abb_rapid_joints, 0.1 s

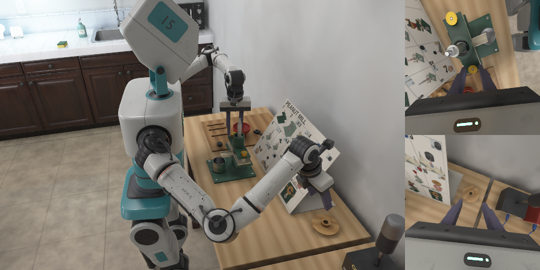R joints 62 51 -33 93 -111 99 6, 573 -334 181, 39 16 -91, 36 -93 0, 60. L joints 105 39 -93 119 -76 90 -15, 367 129 150, 0 0 -100, -100 8 0, 39. Torso joints 391. Base. Camera 171 -1033 924, 4 83 -56, 100 -7 -3
T_ROB_R: MoveAbsJ [61.9,50.7,-33.0,93.0,-111.5,98.9,5.6], vmax, fine, tool0;
T_ROB_R: g_MoveTo 60.4;
T_ROB_L: MoveAbsJ [105.2,39.3,-92.5,119.3,-76.5,90.3,-14.9], vmax, fine, tool0;
T_ROB_L: g_MoveTo 38.8;
Set_torso [391.4];
Set_base [0.0,0.0,0.0];

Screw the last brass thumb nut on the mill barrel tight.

T_ROB_R: MoveAbsJ [61.6,50.7,-33.0,93.1,-111.6,98.7,5.6], vmax, fine, tool0;
T_ROB_L: MoveAbsJ [106.7,39.2,-94.7,119.0,-75.6,88.8,9.8], vmax, fine, tool0;
Set_torso [393.1];
